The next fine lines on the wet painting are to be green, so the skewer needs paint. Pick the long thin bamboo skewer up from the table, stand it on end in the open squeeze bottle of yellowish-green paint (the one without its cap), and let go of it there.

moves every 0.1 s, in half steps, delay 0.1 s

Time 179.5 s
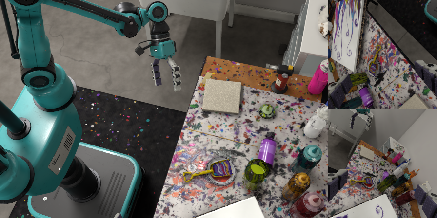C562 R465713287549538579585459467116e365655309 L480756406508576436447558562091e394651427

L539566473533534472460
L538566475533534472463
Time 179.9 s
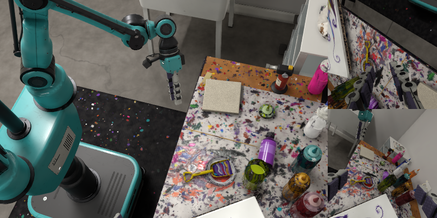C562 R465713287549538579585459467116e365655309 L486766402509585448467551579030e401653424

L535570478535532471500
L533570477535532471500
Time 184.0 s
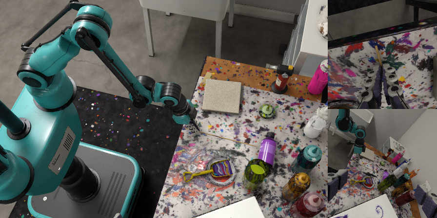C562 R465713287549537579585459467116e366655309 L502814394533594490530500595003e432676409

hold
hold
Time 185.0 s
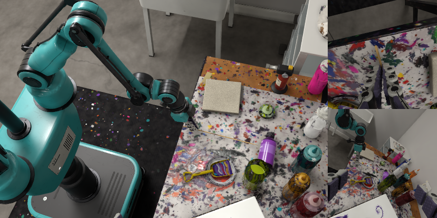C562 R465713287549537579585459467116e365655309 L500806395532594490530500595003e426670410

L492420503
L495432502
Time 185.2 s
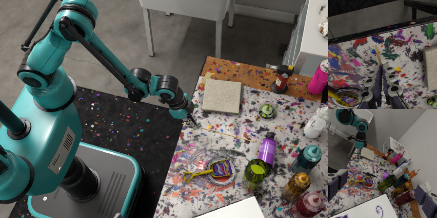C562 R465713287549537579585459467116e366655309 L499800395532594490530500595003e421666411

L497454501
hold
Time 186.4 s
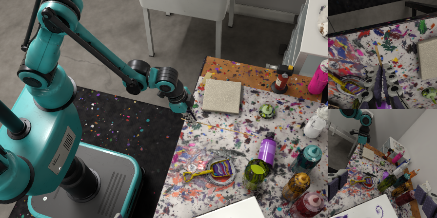C562 R465713287549537579585459467116e366655309 L500790394530595488526504597003e413660413

L516420481473464524500
L518416477472462525500
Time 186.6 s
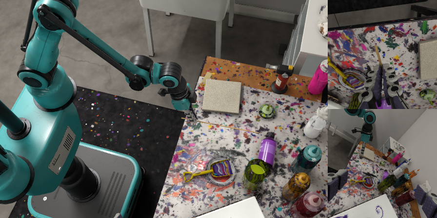C562 R465713287549537579585459467116e366655309 L501785393525596484517512598003e411659414

L521414474471462525500
L525414471470462527500
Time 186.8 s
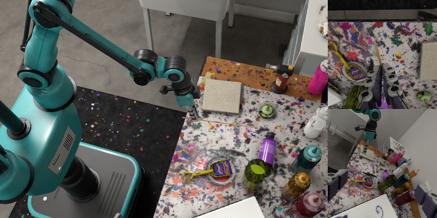C562 R465713287549537579585459467116e366655309 L502778391520596480506519598003e409657415

L527416470470460527500
L528418468470460527500
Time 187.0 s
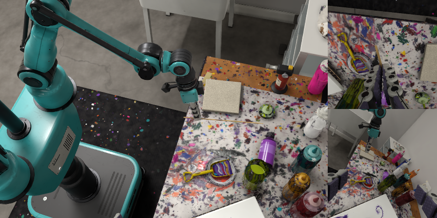C562 R465713287549537579585459467116e366655309 L504772389516595474495527596003e408657416

L529418466470460527500
L530420465470462527500
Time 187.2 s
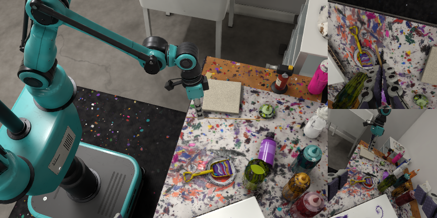C562 R465713287549537579585459467116e366655309 L507765387512594469483533593003e408657416

L532420463470462527500
L535422462470462527500
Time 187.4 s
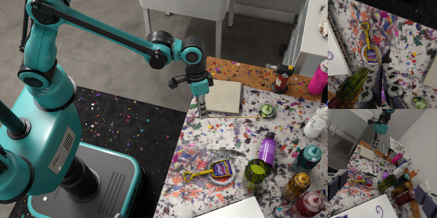C562 R465713287549537579585459467116e365655309 L509759384509592463471538588003e409657417

L535422462470460527500
L536422460470460527500
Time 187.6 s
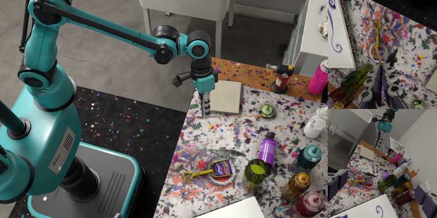C562 R465713287549537579585459467116e365655309 L512753381507590457460542581003e410658417

L536424460470460527500
L538424459470462527500
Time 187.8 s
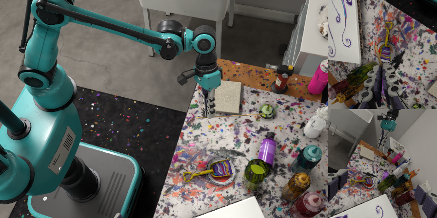C562 R465713287549537579585459467116e365655309 L514747378506587451448545573003e412659417

L540426460470462527500
L541426458471462525500
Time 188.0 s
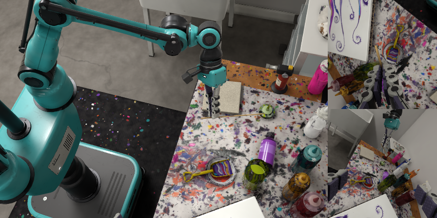C562 R465713287549537579585459467116e365655309 L517741375505583445438546564003e413660417

L541426458471460525500
L541428456471460525500
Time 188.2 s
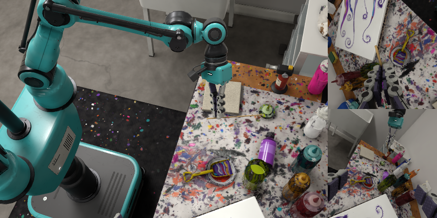C562 R465713287549537579585459467116e365655309 L521736372505579439429546554003e415661417

L541428456470460527500
L542430455470460527500
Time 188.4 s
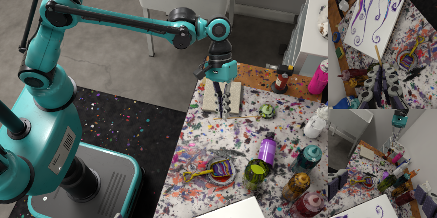C562 R465713287549537579585459467116e365655309 L524730369506575434421544543003e416662417

L544430455470460527500
L545432453470462527500
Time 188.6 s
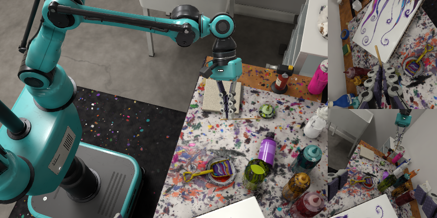C562 R465713287549537579585459467116e365655309 L527725365508570429414541531003e417663417

L545432453470462527500
L547436452470462527500
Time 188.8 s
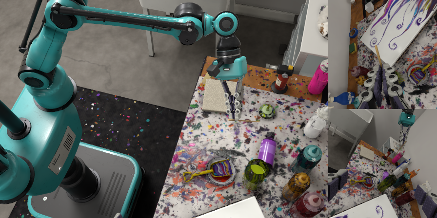C562 R465713287549537579585459467116e365655309 L531719362511566425409537519003e419664417

L548436451470460527500
L549440449471460525500
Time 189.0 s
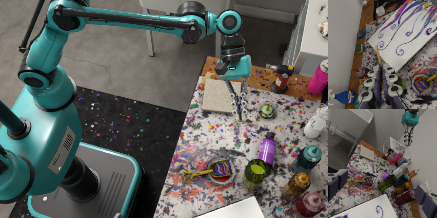C562 R465713287549537579585459467116e365655309 L535715358514561422405531507003e420665416

L552442448471460525500
L554448446471460525500
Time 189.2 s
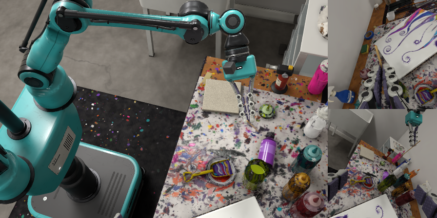C562 R465713287549537579585459467116e365655309 L539710354518556419403525495003e421665415

L557456445471460525500
L554472446473464524500
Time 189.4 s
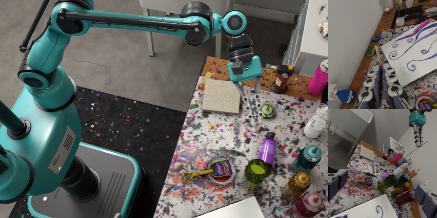C562 R465713287549537579585459467116e365655309 L543706350523551417403517484003e423667414

L549486449474468522500
L537502461481474516500
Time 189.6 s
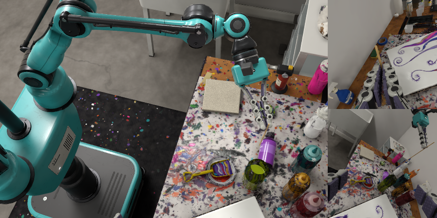C562 R465713287549537579585459467116e365655309 L547703346528547416404509474003e424668413

L525510476487480512500
hold
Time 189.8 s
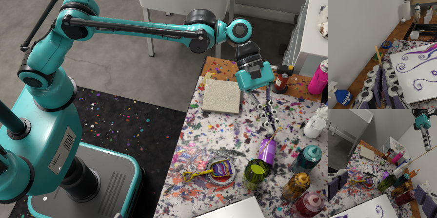C562 R465713287549537579585459467116e365655309 L551704343531544416406503467003e425669412

L504506495497494503500
L500504500497498501500
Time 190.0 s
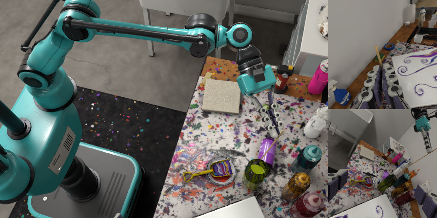C562 R465713287549537579585459467116e365655309 L552704342533543416407501464003e425669412

hold
hold
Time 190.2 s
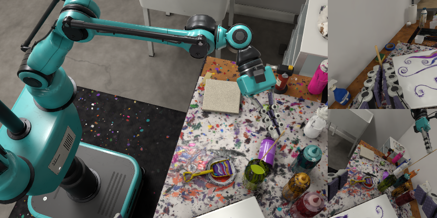C562 R465713287549537579585459467116e365655309 L552705342533542416407501463003e425669412

L497500501
hold
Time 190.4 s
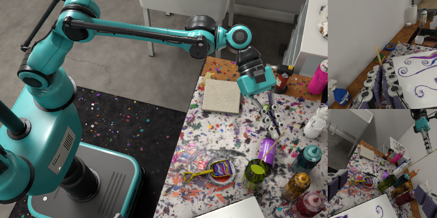C562 R465713287549537579585459467116e365655309 L552705342533542416407500463003e425669412

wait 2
L497498501
hold
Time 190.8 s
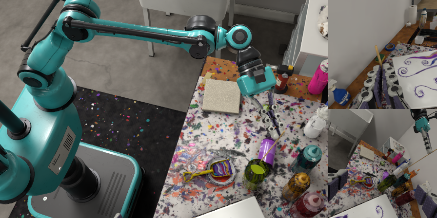C562 R465713287549537579585459467116e365655309 L552704342533542416407500463003e425669412

hold
hold
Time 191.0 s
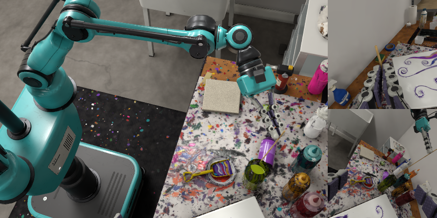C562 R465713287549537579585459467116e365655309 L552704342533542416407500463003e425669412

hold
L497512501
L497528501
L497556501
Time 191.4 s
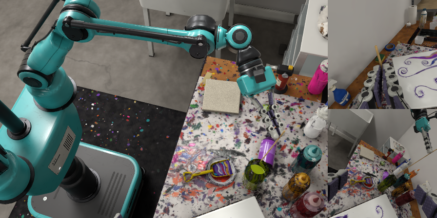C562 R465713287549537579585459467116e365655309 L552705342533542416407500463003e425669412

L497580501
L497600501
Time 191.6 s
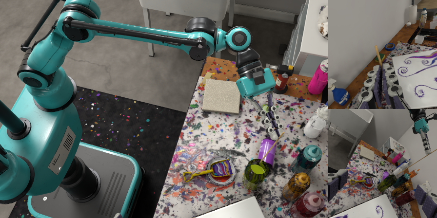C562 R465713287549537579585459467116e365655309 L552709341534542416407500463003e426669412

L497610501
L497616501
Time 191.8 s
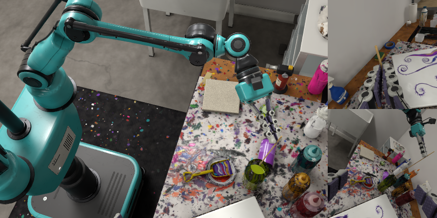C562 R465713287549538579585459467116e365655309 L552716341534541415407500463003e427671411

L497618501
L497618501
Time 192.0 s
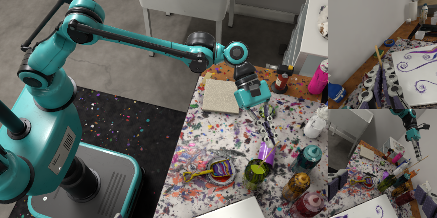C562 R465713287549538579585459467116e365655309 L552725341534541415407500463003e429673411

L498616504
L498608504
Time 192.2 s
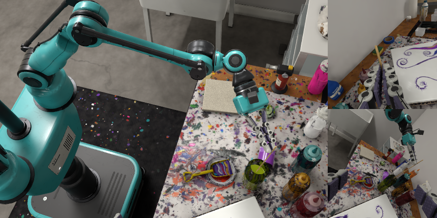C562 R465713287549538579585459467116e365655309 L552734341534541415407500463003e432676411

L498598504
L497582501
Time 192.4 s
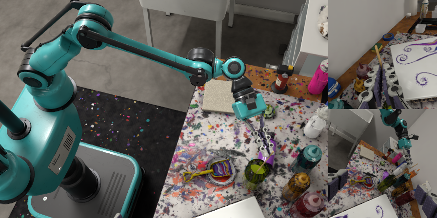C562 R465713287549538579585459467116e365655309 L552742341534541415407500463003e434679410

L497566501
L497548501
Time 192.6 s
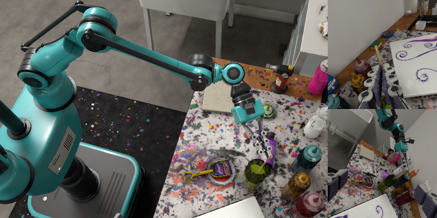C562 R465713287549538579585459467116e365655309 L552749342534542416407500463003e436681410

L497532501
L497518501
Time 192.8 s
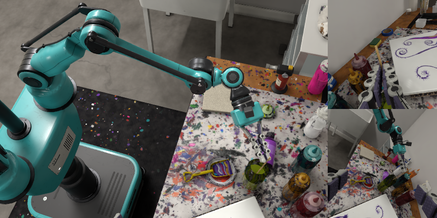C562 R465713287549538579585459467116e365655309 L552752341534542416407500463003e437682410

hold
hold
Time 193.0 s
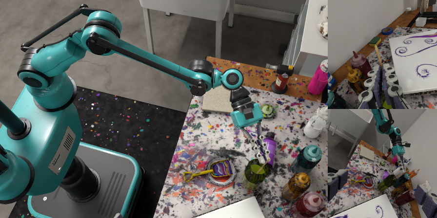C562 R465713287549537579585459467116e365655309 L552754342533542416407500463003e437683410

hold
hold
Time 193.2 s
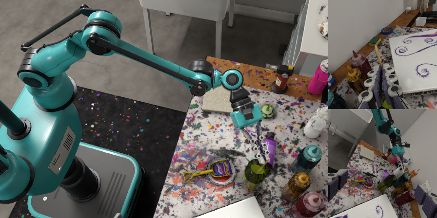C562 R465713287549537579585459467116e365655309 L552754341533542416407500463003e437683410

L497500501500500500539
hold
hold
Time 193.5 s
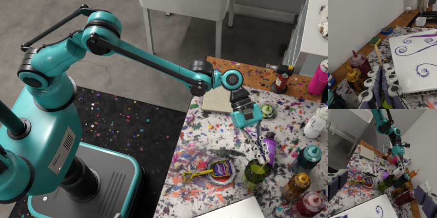C562 R465713287549537579585459467116e365655309 L552754341533542416407500463014e437683410

hold
hold
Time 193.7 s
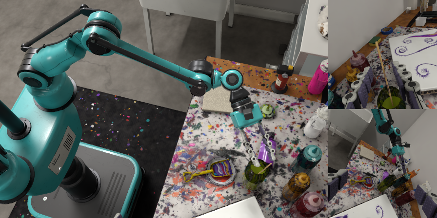C562 R465713287549537579585459467116e365655309 L552754341533542416407500463045e437683410

hold
L497498507
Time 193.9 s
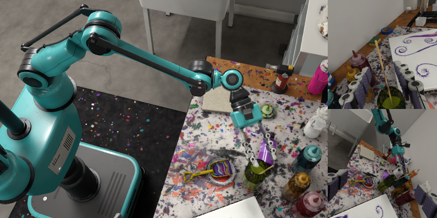C562 R465713287549537579585459467116e365655309 L552754341533542416407500463045e437683410

L492492519
L485478537
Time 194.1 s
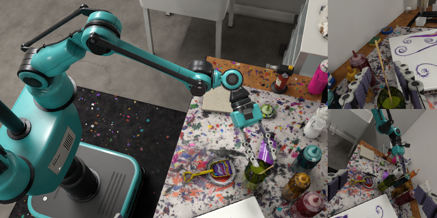C562 R465713287549537579585459467116e365655309 L551754342533542416407500463045e437682410

L475462561
L468444580
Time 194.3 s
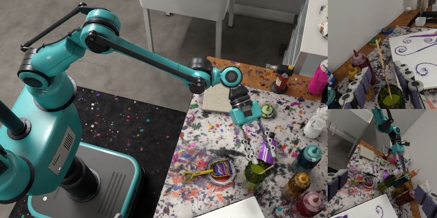C562 R465713287549537579585459467116e365655309 L550751346533542416407500463045e436680412

L462430593
L462422594
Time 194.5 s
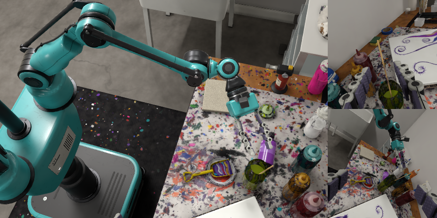C562 R465713287549537579585459467116e365655309 L547746352534542416407500463045e432676415

L464416589
L469422576
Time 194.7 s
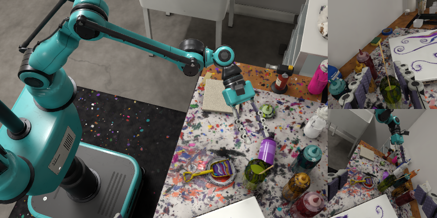C562 R465713287549537579585459467116e365655309 L545740359534542416407500463045e428671418

L477434557
L485454537
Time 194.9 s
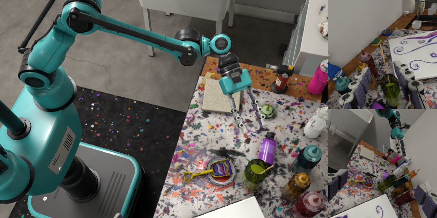C562 R465713287549537579585459467116e365655309 L543734364534542416407500463045e424668420

hold
hold
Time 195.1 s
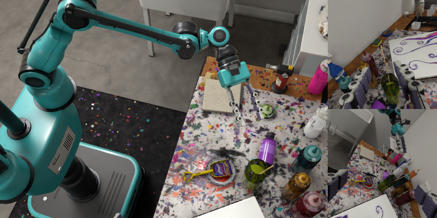C562 R465713287549537579585459467116e365655309 L542732366533542416407500463045e423667420

hold
hold
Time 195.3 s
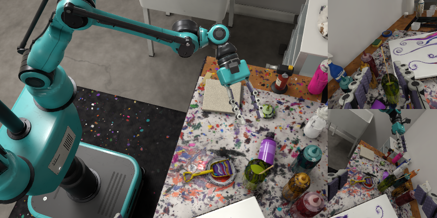C562 R465713287549537579585459467116e365655309 L542731367533542416407500463045e423666420

hold
hold
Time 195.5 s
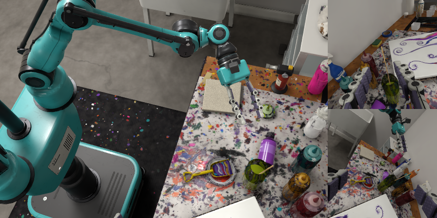C562 R465713287549537579585459467116e365655309 L542731367533542416407500463045e423666421

hold
L499502502
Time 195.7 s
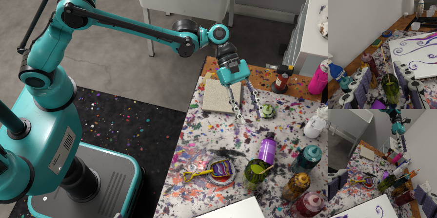C562 R465713287549537579585459467116e365655309 L542731367533542416407500463045e423666421

hold
hold
